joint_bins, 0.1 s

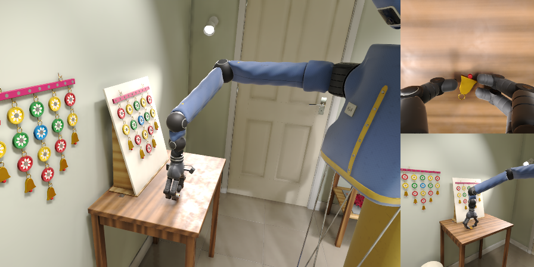R joints 89 39 -115 95 -64 -3 79, 767 -255 14, 0 1 -100, 39 92 0, 35, tips 0 -30 159, 15 28 160, -15 28 160. Torso joints 760. Base. Camera 771 805 720, -9 -93 -35, -100 7 6

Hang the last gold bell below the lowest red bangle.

127 128 128 128 128 128 128 59 128 128 128 128 128 128 128 128 128 128 128 128 128
